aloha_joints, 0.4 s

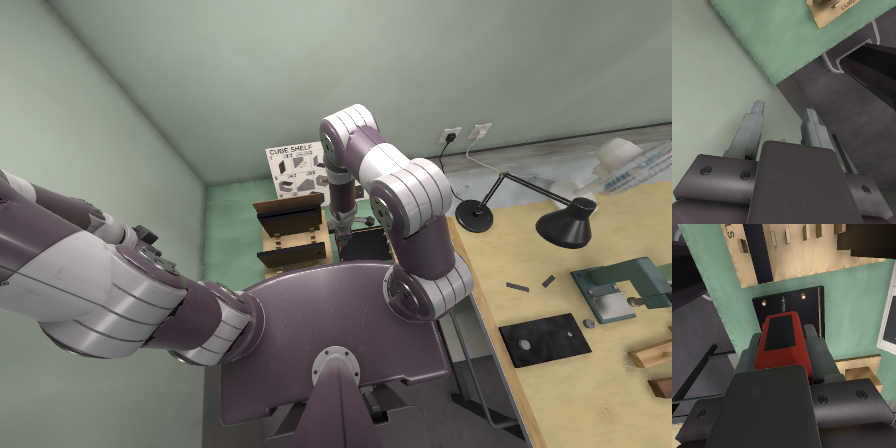R joints -21 44 41 101 -1 -7 -69, 322 -88 995, 1 0 -100, 100 1 1, 46. L joints 46 9 10 134 0 26 -91, 243 380 1243, 0 0 -100, -71 -71 0, 45. Torso joints 976. Base. Camera -1 -9 1829, 41 -8 -91, -18 -98 0
[0.802, 0.161, 0.182, 2.338, -0.003, 0.460, -1.587, 0.48, -0.363, 0.775, 0.710, 1.764, -0.012, -0.119, -1.203, 0.49, 0.976, 0.000, 0.000, 0.000]

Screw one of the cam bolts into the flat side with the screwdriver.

[0.804, 0.159, 0.181, 2.339, -0.002, 0.461, -1.589, 0.48, -0.362, 0.721, 0.710, 1.806, 0.001, -0.110, -1.201, 0.39, 0.975, 0.000, 0.000, 0.000]
